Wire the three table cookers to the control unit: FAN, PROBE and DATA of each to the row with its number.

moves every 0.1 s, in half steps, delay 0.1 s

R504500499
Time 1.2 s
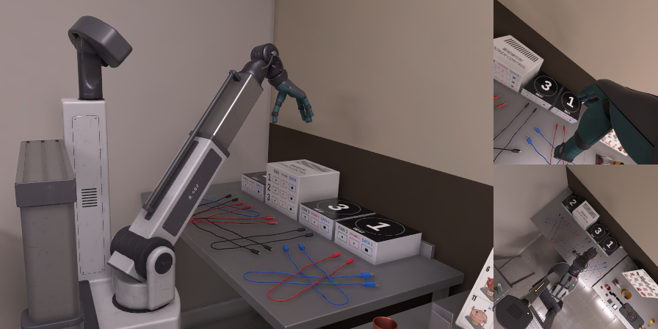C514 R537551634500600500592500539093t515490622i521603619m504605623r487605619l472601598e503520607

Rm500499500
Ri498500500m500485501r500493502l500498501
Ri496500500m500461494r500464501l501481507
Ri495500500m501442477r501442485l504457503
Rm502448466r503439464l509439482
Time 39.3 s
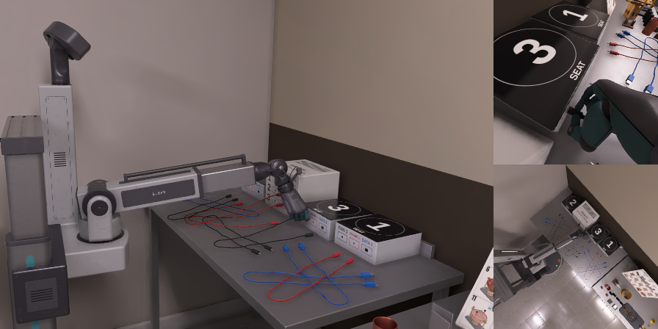C514 R558658689520587544547531418000t516537604i519558603m507532570r492528564l483531557e509611681

Rt500499499r500500499
Rt500498500i500499500r500500499
Rt500496501i500502500
R500500502t500493500i499506501m500501505r500500503l500500503
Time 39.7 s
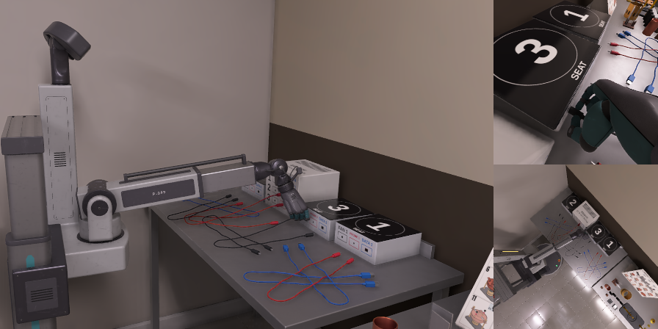C514 R559658690519588544548531418000t515535604i519561603m507532570r492528565l483531557e509610681

Rt501493501i498508502m499502509l500500504
Rt502496500i498507502m499503510r499502509l500500509
Rt502499499i500502501m499503509
Rt501500499i500499500m500502505r499501504l500501508
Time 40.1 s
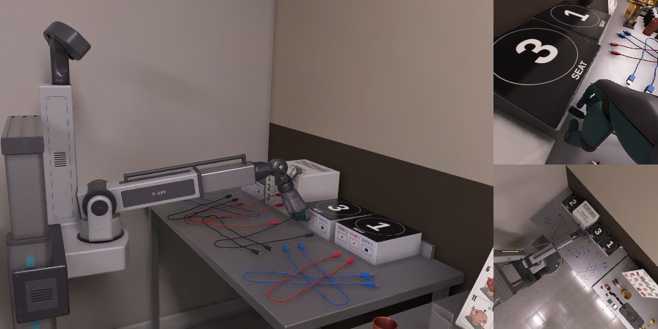C514 R558658690519588544548531418008t516528605i517568605m507534578r492529569l483531561e509610682

Rm500501503r500501503l500501506
R500500498m500501503r500501503
R498500498r500501503
R495492497l500501502
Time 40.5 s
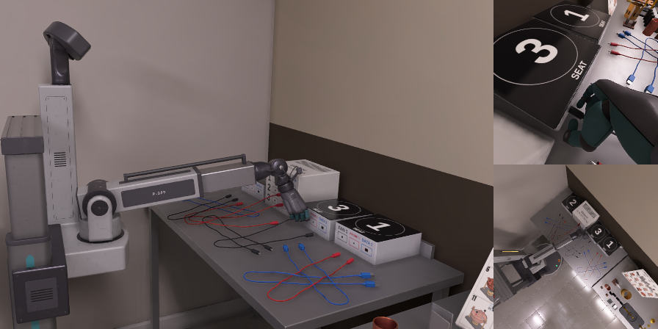C514 R558658690519588544548531418008t517528604i518568605m507536583r492531577l482531569e509610681

R491484494m500500502
R482474483
R480470472497502497500m500500502
R487482448490504490500
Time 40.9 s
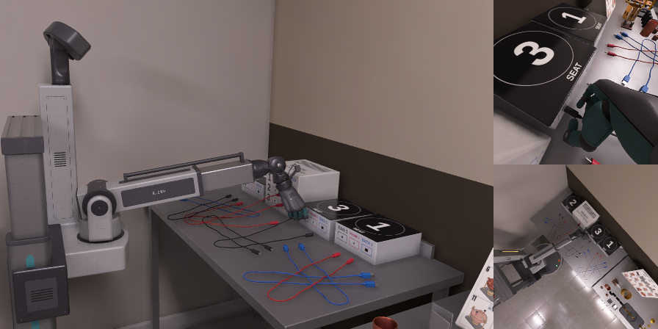C514 R556654688519588544548531418008t517528604i518568605m507536586r491531578l482532570e507607680

R494498426484504483500
R498506413483504479500
R499510410481506479500
R503520428484506483500
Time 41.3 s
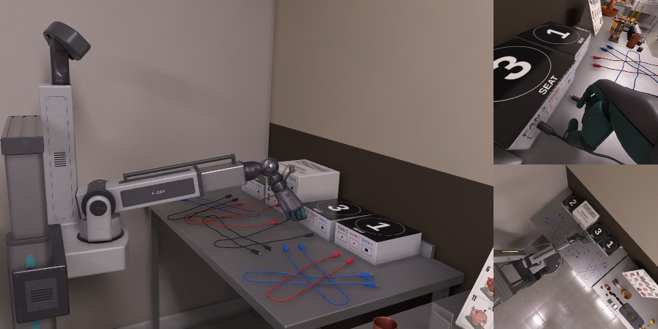C514 R554653672531589535548517414008t517528604i518568605m507536587r491531579l482532570e499609671

R508528453489504488500
R510530479494502493500
R509522496
R504512501
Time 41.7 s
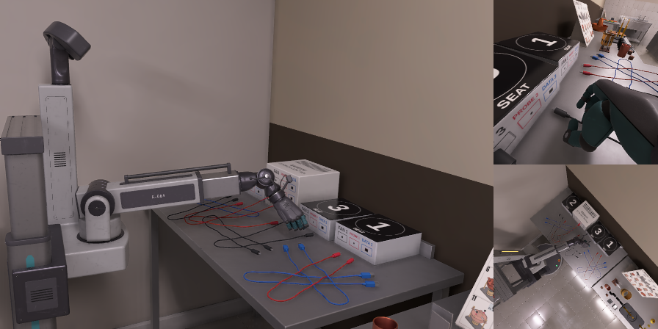C514 R556658661540588527547506412008t517528604i518568605m507536587r491531579l482532570e496617665

hold
hold
R509506502
R515510505500502500500
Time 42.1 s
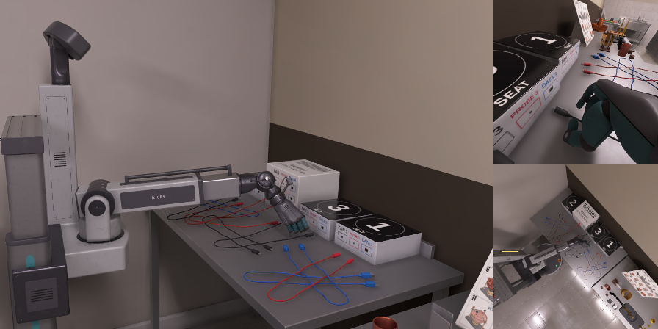C514 R556659661540588527547505412008t517528604i518568605m507536587r491531579l482532570e496618666

R524516507
R528522508498502500500
R522526508
R514524507
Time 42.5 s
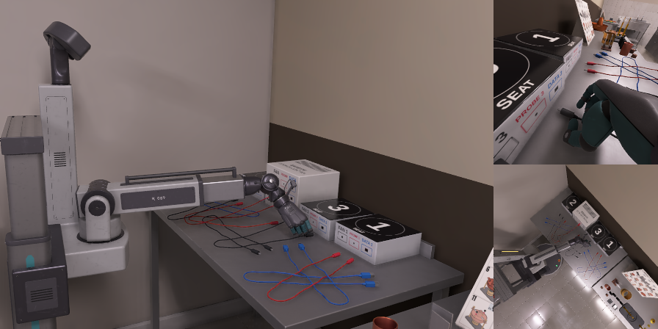C514 R561663663540588525546505411008t517528604i518568605m507536587r491531579l482532570e501621668

R509520504
R506516501
R504510499
hold
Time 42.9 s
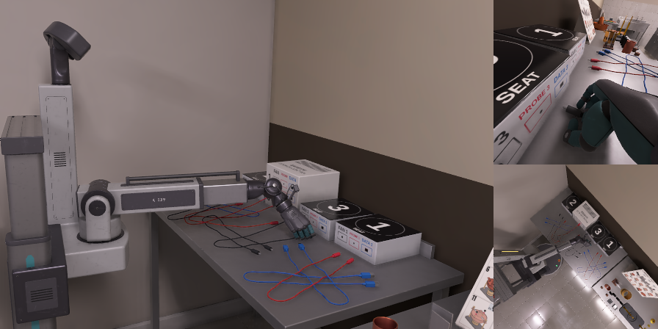C514 R563667663541588525545504411008t517528604i518567604m507536587r491531579l482532570e503625669

R500506502t501502500i500500501
Rt500505500i500497501
hold
Rt500504500i500497501
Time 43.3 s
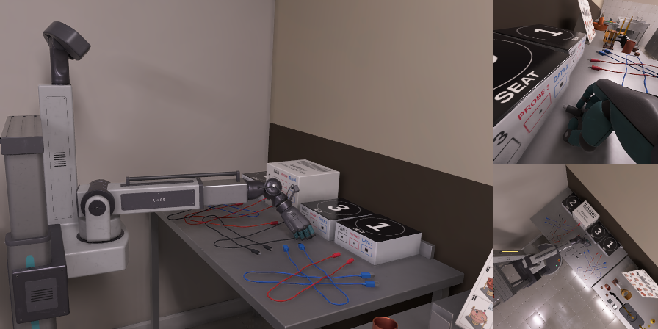C514 R563667663541588525545504411006t518530604i518565604m507536587r491531579l482532570e503625669

Ri500497501
Rt500502500i500496500
Rt500502500
Rt500500499i500500501
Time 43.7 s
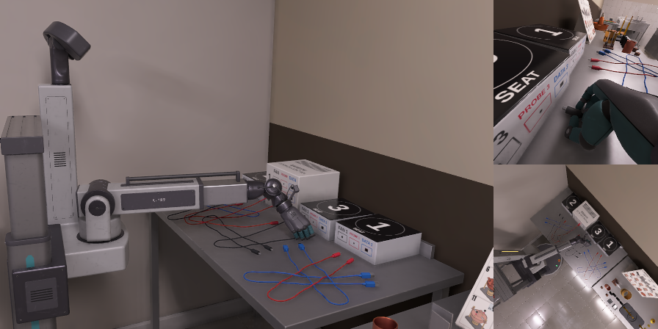C514 R563667663541588525545504411000t518534604i519561604m507536587r491531579l482532570e503625669

Rt500505497i501494497m500500498r500499497l501500499
Rt501512494i502488494m500498496r500499496l501499496
R502502500t502517491i503485490m500498496r500499496
R500492500i503485490m500498496r500499496l502499496
